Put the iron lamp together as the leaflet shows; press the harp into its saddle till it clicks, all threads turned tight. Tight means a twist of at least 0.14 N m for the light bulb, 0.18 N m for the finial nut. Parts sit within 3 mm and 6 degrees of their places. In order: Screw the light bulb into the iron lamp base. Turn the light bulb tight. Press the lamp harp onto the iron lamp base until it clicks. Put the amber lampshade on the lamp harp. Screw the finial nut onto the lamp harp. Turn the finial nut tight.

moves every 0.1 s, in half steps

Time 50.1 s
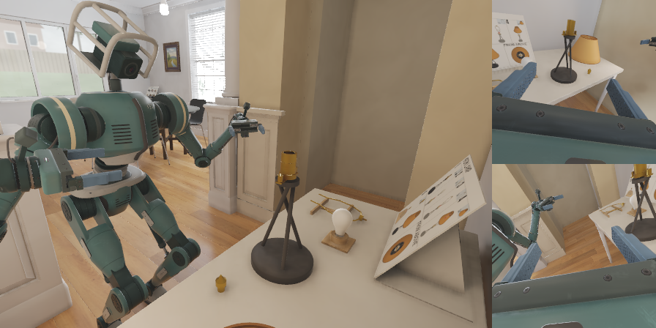C518 R424547387573507568566520428110e338592382 L503548497517507402401505484110e444598568

hold
R500496500 L500496500
R500484500e500484500 L500484500e500484500
R500470500e500468500 L500470500e499468498
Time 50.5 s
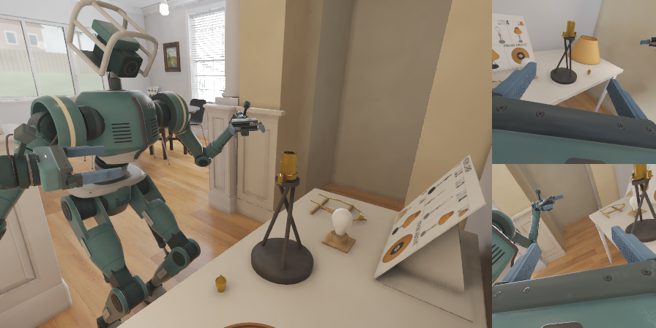C518 R424544387573507568566520428110e338591382 L503546497517507402401505484110e444597569

R500458500e500458500 L500458500e500458500
R500450500e502454496 L500448500e507454503
R500448500e501454494 L500448500e507454503
R500454500e500456497 L500456500e501458502
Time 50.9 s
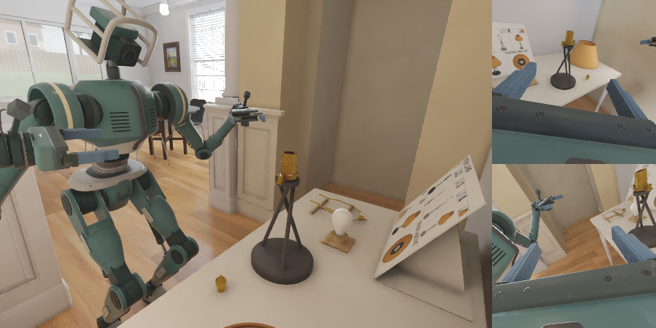C518 R424534387573507568566520428110e338581381 L503535497517507402401505484110e445587569

R500460500e500460500 L500460500e497460500
R500460500e500460500 L500458500e500458500
R500460500e498460501 L500460500e500460500
R500460500e500460500 L500462500e499462498
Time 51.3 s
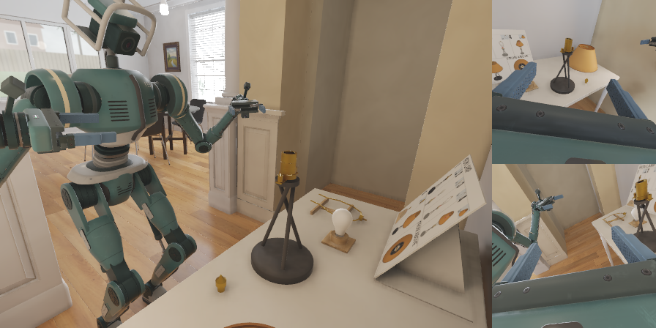C518 R424525387573507568566520428110e338572381 L503526497517507402401505484110e445578569

R500460500e500460500 L500462500e499460498
R500460500e501460502 L500458500e500458500
R500468500e499464506 L500466500e494462499
R500478500e497472510 L500478500e490470497
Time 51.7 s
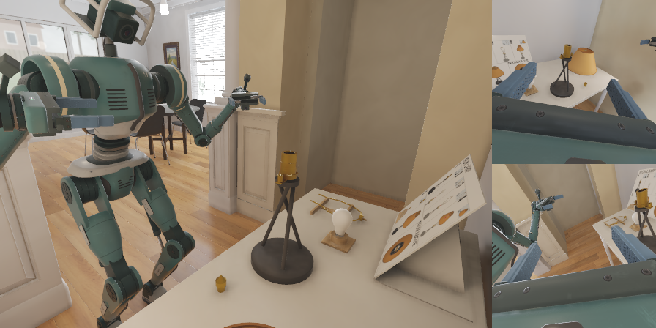C518 R424517387573507568566520428110e338564382 L503519497517507402401505484110e444570569

hold
hold
hold
hold
hold
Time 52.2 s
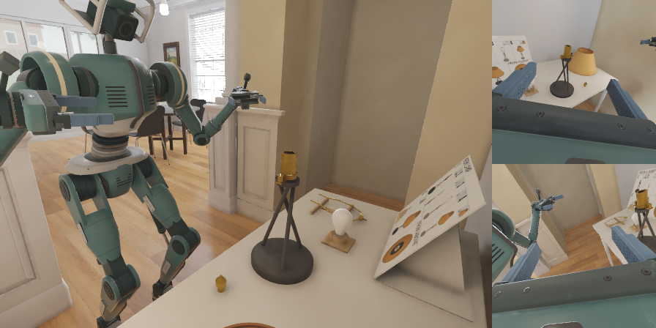C518 R424517387573507568566520428110e338562382 L503518497517507402401505484110e443568568

B502501499
B509505497
B521511493
B533518490
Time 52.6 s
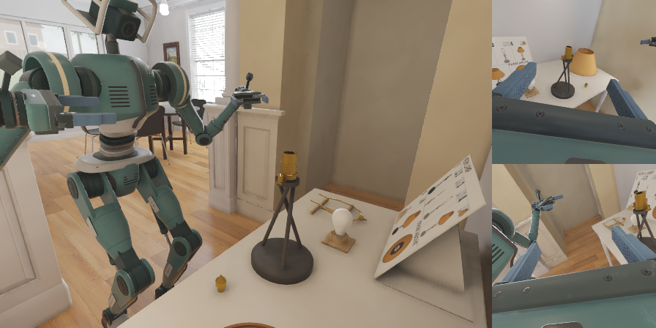C518 R427517386574507567565520427110e341562383 L507518495516506401401506485110e449568568

B543523486
B550527484
B555529482
B555529482
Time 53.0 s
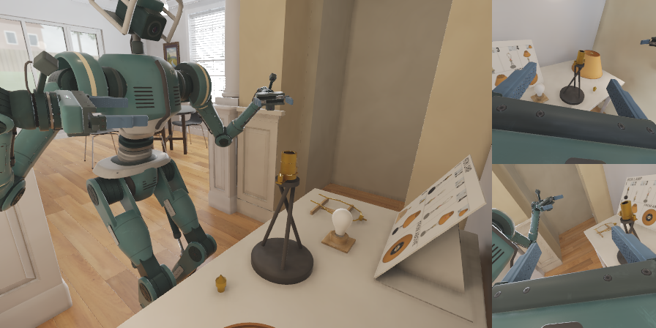C518 R446517382577507564562520424110e360562382 L531518487511507401401505489110e476568562

B553528483
B547525485
B539521487
B529515490
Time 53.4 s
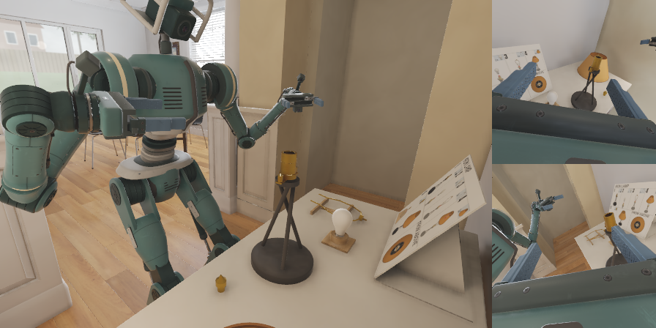C518 R465517377579507560558520421110e378562381 L555519478506507400400505494110e503568556

B517509494
hold
hold
hold
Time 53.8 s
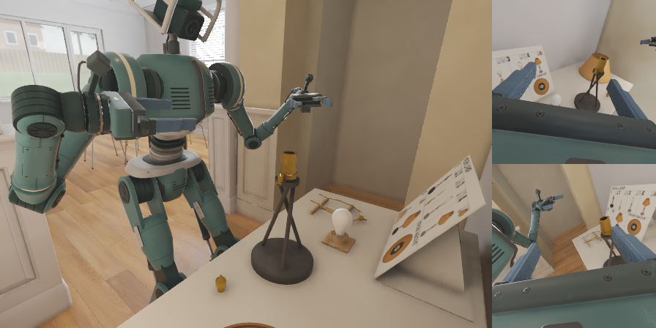C518 R468517376580507560557520421110e382562381 L559518476505506400400505495110e508568554

hold
hold
hold
L502512489507498510474
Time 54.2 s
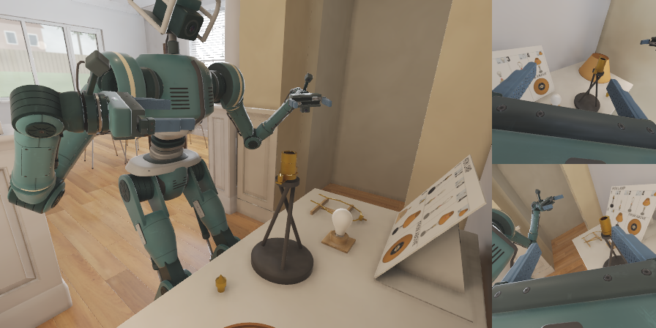C518 R468517376580507559557520421110e382562381 L559518476505507400400505495110e508568554

L506526474517498520500
L508538460525496531500
L511546450531492537500
L512554445534488542500
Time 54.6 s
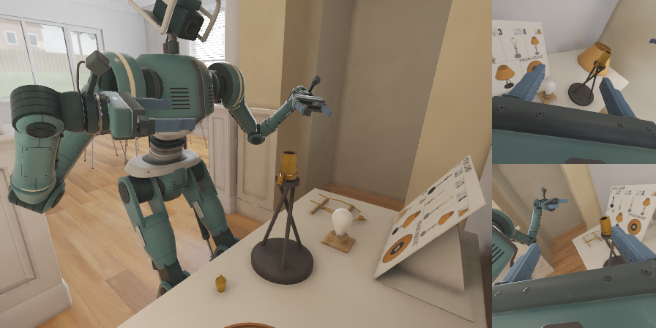C518 R468517376580507560557520421110e382562381 L561526468505524403402485491084e515562558

L511556443536486543500
L511558443537484542500
L512556445538480539500e570452478
L512556445538476539500e568464454
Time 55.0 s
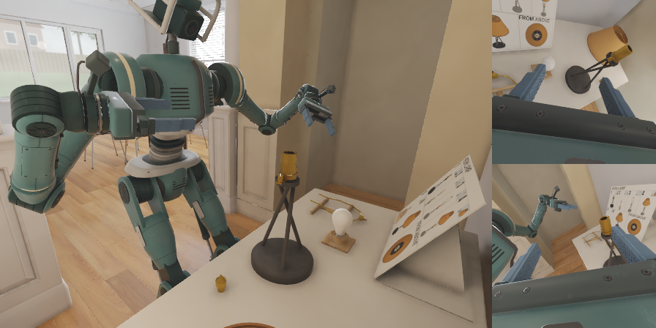C518 R468517376580507559557520421110e382562381 L564538455505551414412461472084e529551558

L512554445539474538500e563478433
L512554448540472536500
L511554446538468532500
L511554446538466529500
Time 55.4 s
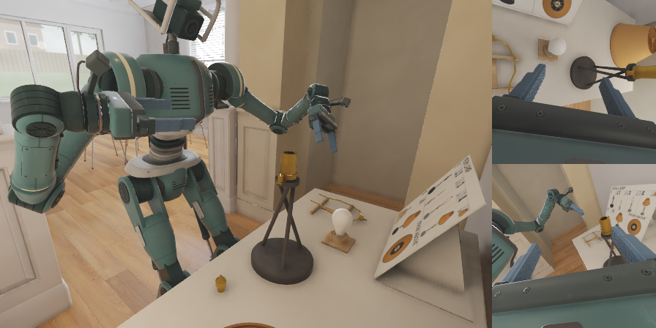C518 R468517376580507559557520421110e382562381 L566548445504571430431451447084e541547541

L511552446540464528500
L512550448537464525500
L513550449538462522500
L513548449538460519500
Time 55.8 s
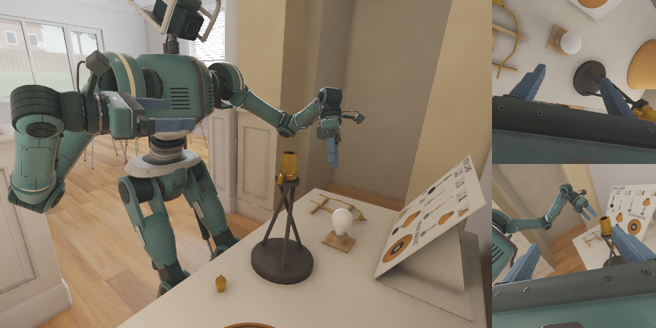C518 R468517375580507559557520421110e382562381 L569560434502589454459459419084e546546519

L512548448538458515500
L512548448538458512500
L511548450539458509500
L512554455533462506500
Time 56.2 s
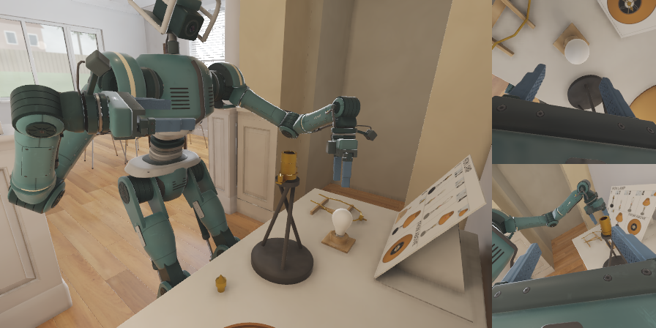C518 R468517376580507559557520421110e382562381 L572572421501599486496486401084e546541495

L509558461528468502500
L504554478517480500500
L500546490507492500500
L502530499500498500500
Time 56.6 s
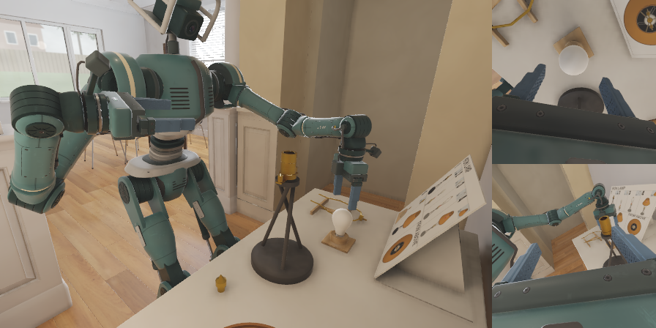C518 R468517375580507559557520421110e382562381 L573583416500600501512501401084e541538483

hold
hold
hold
L501518502
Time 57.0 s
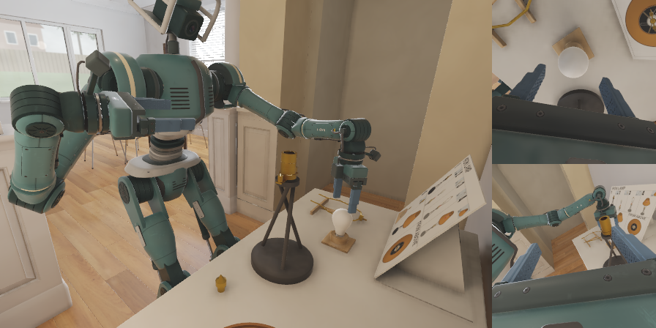C518 R468517375580507560557520421110e382562381 L574584416500600500512500401084e541539483

L502538503
L502550503
L500554503
L498556501
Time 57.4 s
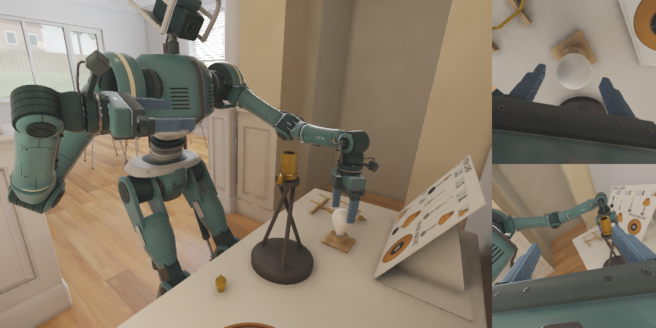C518 R468517375580507560557520421110e382562381 L574594416500600500512500401084e540542483

L500552500
L500544500
L500530500
L500516500
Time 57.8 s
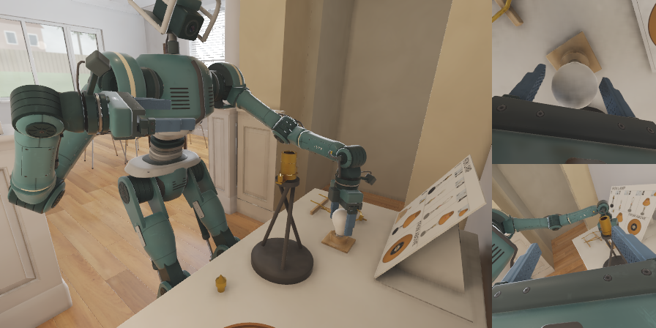C518 R468517375580507560557520421110e382562381 L574603416500600500512500401084e538544482

L500506500
hold
hold
L500500500500500500469
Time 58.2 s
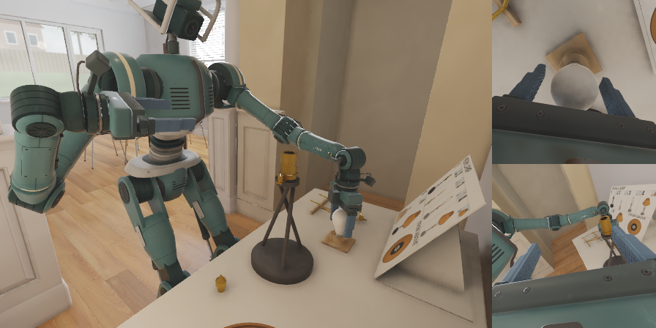C518 R468517375580507560557520421110e382562381 L574604416500600500512500401084e538544482

hold
hold
hold
hold
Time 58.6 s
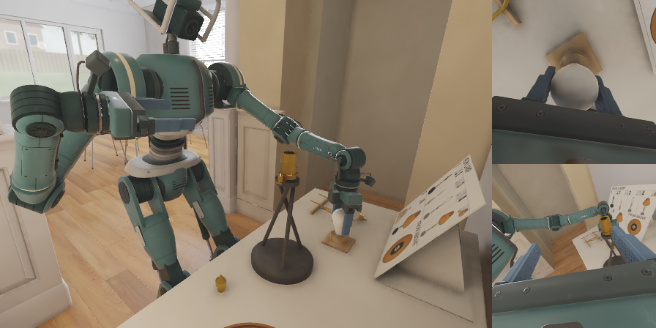C518 R468517375580507560557520421110e382562381 L574604416500600500512500401057e538544482

hold
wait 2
L500482500
L500460500e506496505
L496438498500496500500e509492506
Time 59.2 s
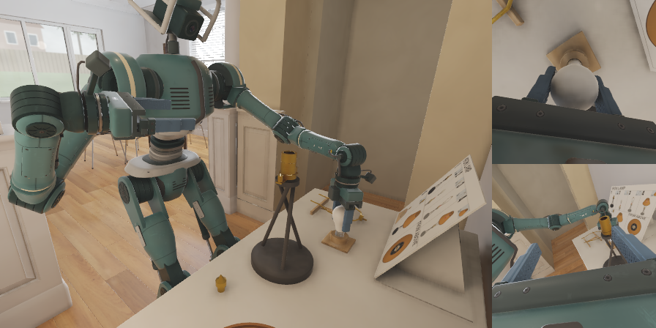C518 R468517375580507560557520421110e382562381 L574600416500600500512500401057e538544483

L488424494500492500500e510486503
L475414486500486500500
L461410479500480500500
L453414475500476500500e511470487
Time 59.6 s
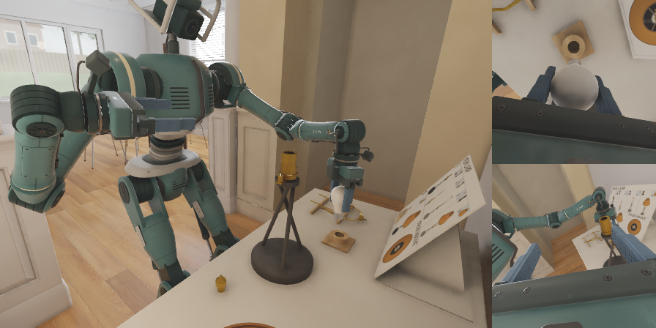C518 R468517376580507560557520421110e382562381 L569582414501600499522499403057e540541482

L451414476501474502500e518454487
L452414477501474502500e520442486
L452414477501476502500e516436484
L454414476498476501500e514430482
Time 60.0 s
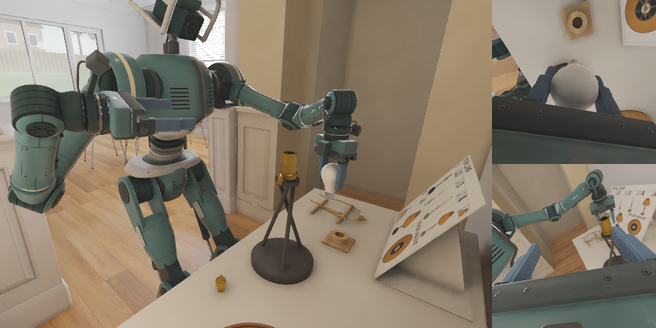C518 R468517376580507560557520421110e382562381 L558564408501600500540500408057e544529479

L453412475498474501500e511424480
L453412475501474502500e503420476
L454414476501476502500e497418475
L454412476500474500500e495412479
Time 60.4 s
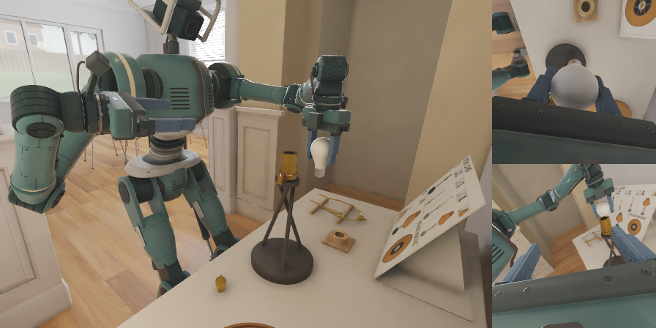C518 R468517375580507560557520421110e382562381 L548545403500600500557500418057e544512475

L452412477500474500500e486410480
L454414476500476500500e478408479
L454418476500476500500e471414479
L451434476500478500500e465426478
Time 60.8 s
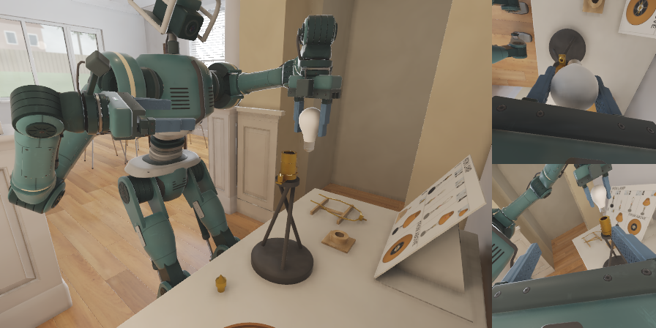C518 R468517375580507560557520421110e382562381 L538526398500600500571500430057e540493470

L450456474498482501500e466440480
L458488478498490501500e477468485
L471512486e488490486
L485516493
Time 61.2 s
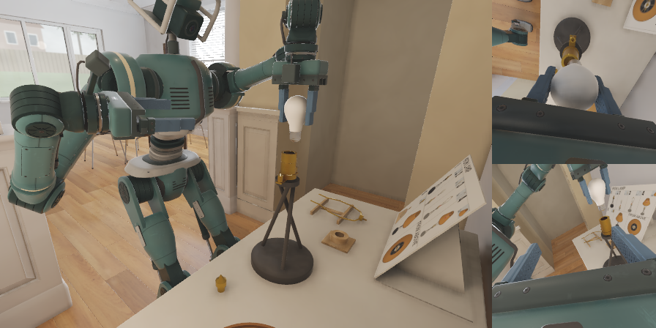C518 R468517376580507560557520421110e382562381 L528522394500600500577500436057e535485467

hold
hold
hold
L500502500
L497506500
